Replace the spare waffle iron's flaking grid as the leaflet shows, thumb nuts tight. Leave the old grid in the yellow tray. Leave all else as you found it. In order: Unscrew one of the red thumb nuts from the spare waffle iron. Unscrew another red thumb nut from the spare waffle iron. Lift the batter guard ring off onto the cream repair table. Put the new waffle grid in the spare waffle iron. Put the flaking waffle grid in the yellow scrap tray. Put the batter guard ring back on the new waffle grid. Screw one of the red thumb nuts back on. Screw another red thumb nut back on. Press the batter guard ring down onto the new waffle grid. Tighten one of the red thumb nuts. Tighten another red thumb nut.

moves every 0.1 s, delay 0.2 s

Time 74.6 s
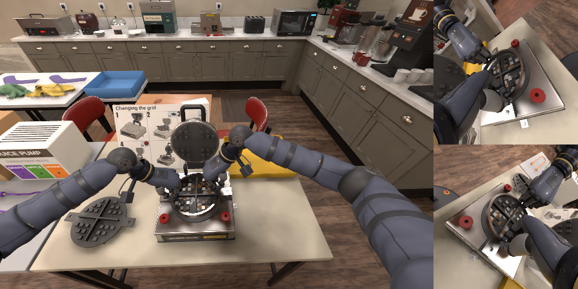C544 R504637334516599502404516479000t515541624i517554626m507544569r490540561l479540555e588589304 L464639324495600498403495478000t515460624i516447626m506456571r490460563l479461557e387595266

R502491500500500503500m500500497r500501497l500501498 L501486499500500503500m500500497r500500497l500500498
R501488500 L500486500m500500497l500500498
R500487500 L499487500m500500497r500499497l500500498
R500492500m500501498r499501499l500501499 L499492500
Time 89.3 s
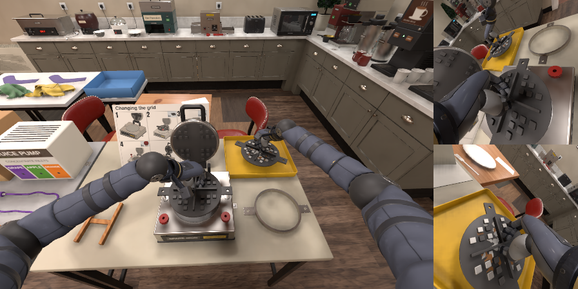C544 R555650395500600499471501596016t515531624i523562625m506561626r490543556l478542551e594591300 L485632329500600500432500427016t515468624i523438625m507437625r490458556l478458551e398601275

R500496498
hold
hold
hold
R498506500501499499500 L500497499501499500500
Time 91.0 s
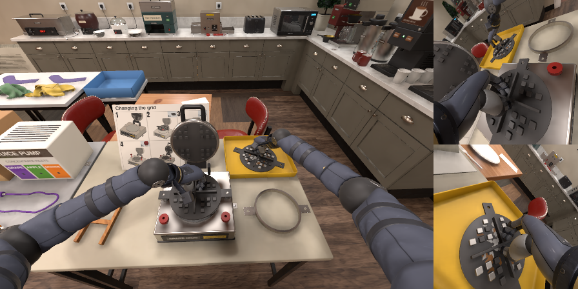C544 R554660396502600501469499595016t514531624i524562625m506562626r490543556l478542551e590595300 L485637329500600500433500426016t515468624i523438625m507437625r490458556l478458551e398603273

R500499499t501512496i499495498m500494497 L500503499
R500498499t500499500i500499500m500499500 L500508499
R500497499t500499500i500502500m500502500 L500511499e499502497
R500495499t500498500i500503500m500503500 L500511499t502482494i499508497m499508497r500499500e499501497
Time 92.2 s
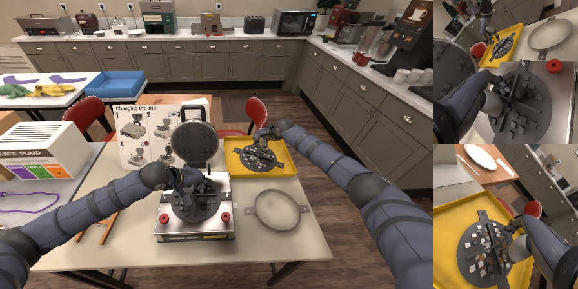C544 R554647396502600501469499595031t515524624i523570625m506570625r490541562l478539556e594592300 L485639329500600501433501426025t515473624i523433625m507432625r490458556l478458551e398603273

R500493500e504494501 L500489500l500501503
Rr500500501 Lr500501504l500500502
Rl501500501 Lm499500500
R500499500 Lr500500502l500500502
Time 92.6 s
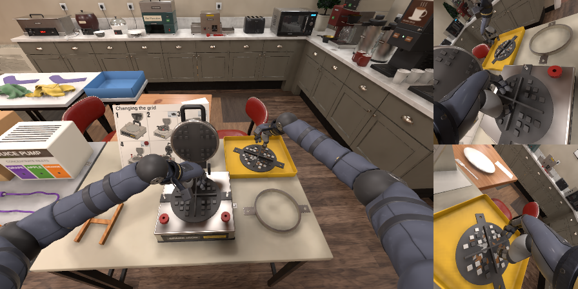C544 R554642396503600501469500595030t515524624i523570625m506569625r490540566l478539559e596588301 L485633329500600500433500426030t515476624i524431625m507431625r490459563l478460556e398601275

hold
Ll500500502
R500501501 L500500501l501501502
L500501501
R500500501
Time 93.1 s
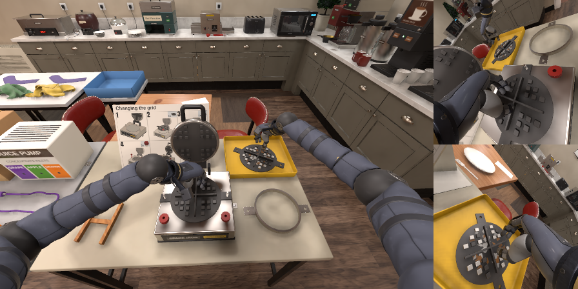C544 R554642396502600501469500595030t515524624i523570625m506569625r490540566l479539560e596588301 L485633329500600500433500426030t515476624i524431625m506431625r491460566l478460558e398601275

hold
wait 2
Lt501501501i500498501
Lt500508502i498489502m500509494
Lt500521502i496477502m499522478
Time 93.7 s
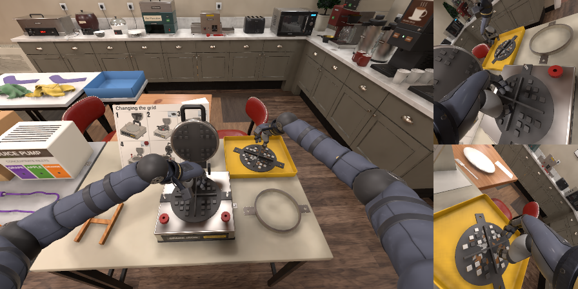C544 R555642396502600501469500595030t515524624i523570625m506569625r490540566l479539560e596588301 L485633330500600500433500426031t515476624i524430625m506431625r491460566l479461560e398601275

Lt500530499i494470498m500523463
Lt500528497i494475496m501516459
Li495486496m501504472
hold
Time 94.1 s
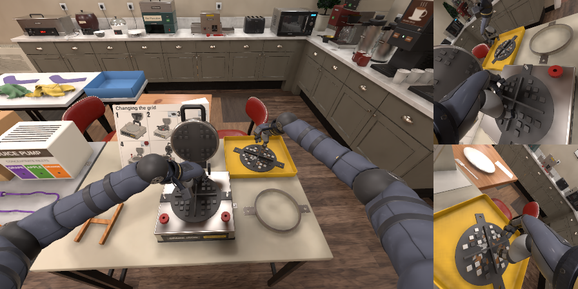C544 R555642396502600501469500595030t515524624i523570625m506569625r490540566l479539560e596588301 L485633330500600500433500426056t515500626i519404626m505454596r491460566l479461560e398601275

Lm500500495
hold
hold
Rt500498501i500504501m500498499
Rt500488502i498514502m499486490
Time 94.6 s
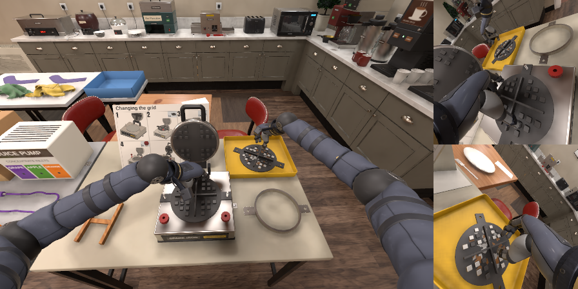C544 R555642396502600501469500595030t515524624i523570625m506569625r490540566l479539560e596588301 L485633330500600500433500426072t515512623i515394624m506456574r491460566l479461560e398601275

Rt500475501i496527501m499478474
Rt501469499i494530498m500477457
Rt500475497i494522496m501488462
Rt500486497i495510497m501498479
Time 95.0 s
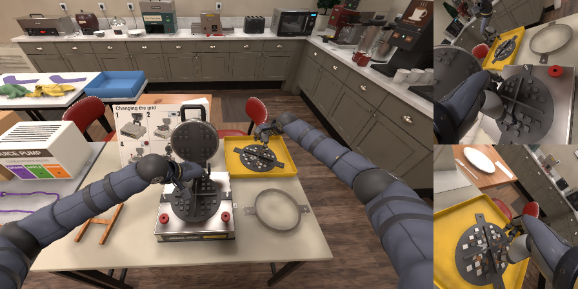C544 R555642396502600501469500595048t515507626i521590628m505551607r490540566l479539560e596588301 L485633330500600500433500426072t515512623i515394624m506456574r491460566l479461560e398601275

Rm500500492
Rm500500496
hold
hold
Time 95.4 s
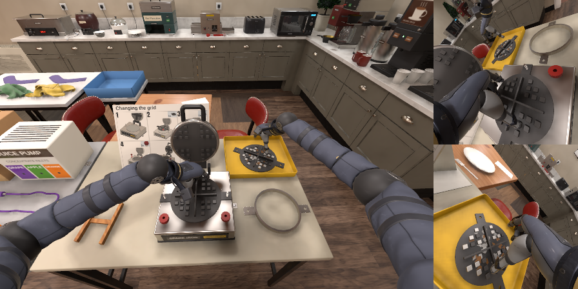C544 R555642396502600501469500595071t515488623i515605624m506544576r490540566l479539560e596588301 L485633330500600500433500426072t515512623i515394624m506456574r491460566l479461560e398601275

R504498490500492500500t500506502i500494502 L510498499500503500500t501494501i500513502
R508496478499484499500t500512501i500489501 L521496498500508501500t501489501i500518502
R515496468499476499500t500511501i500489501 L532495496499512502500t500486501i500516501
R518497460498470499500t500511500i500489500 L541495494499515502500t500487500i500512500
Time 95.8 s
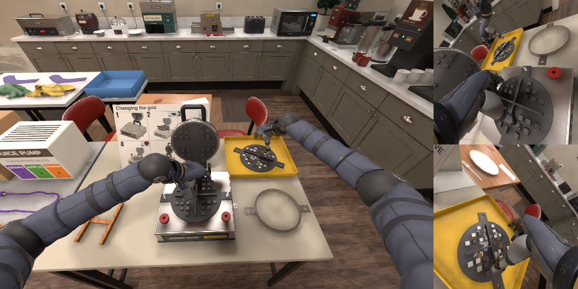C544 R556642393503600501462500592068t515490624i515602625m506544574r490540566l479539560e598588300 L488633329500600500431500428065t515509624i515401625m506456574r491460566l479461560e400601276

R519498456498467498500t500510500i500489500 L546496494499517503500t500488500i500512500
R518499455498466498500t500512500i500488500 L547499494498518503500t500487500i500512500
R518499456497466498500t500512500i500489500 L547500493498518502500t500487500i500512500
R518500455497466498500t500511500i500488500 L547501493499518502500t500489500i500512500
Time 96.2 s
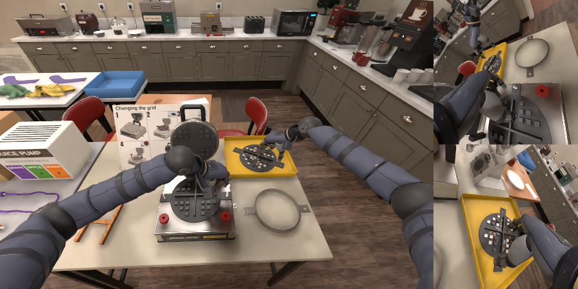C544 R563641376506600501425503566045t515505625i515586626m506544574r490540566l479539560e611587291 L506631327496600499416496447040t515492624i515419625m506456574r491460566l479461560e412601286

R518500455497466499500t500510500i500488500 L546506494499518503500t500491500i500512500
R519501455497467499500t500509500i500488500 L545513494499518503500t500491500i500505500
R519505457497467498500t500509500 L539524495499512501500t500490500i500505500
R517511459497468498500t500510500i500494500e510494489 L530533496t500498499i500505499
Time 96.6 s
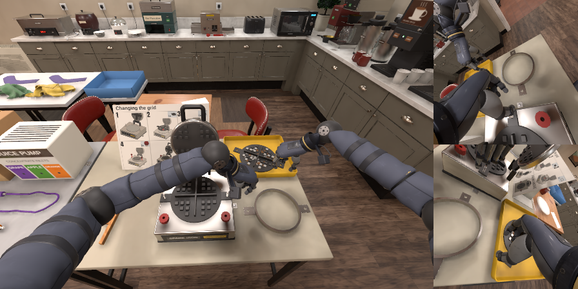C544 R571640356508600502402507521024t515518625i515572626m506544574r490540566l479539560e620585282 L526633324491600498404490473019t515479624i515434626m506457574r491460566l479461560e431599295

R516521459498478498500t500502499i500496499 L521538497t501492498i502514497m500500498r499500498l500499498
R516529461498489499500t501509498i502487497m500500498r500500498l500500498 L515538498t500499500i500501500m500500501r499500500l500499500
R512530469t500501500i500498500m500500501r500500499l500499500 L510531498t501491498i501507498m500500499r500500499l500500499e509509493
R508524481t501511498i501492498m500500499r500500498l500500499 L507521499t499501501i498493501m500500501r500500501l500500501
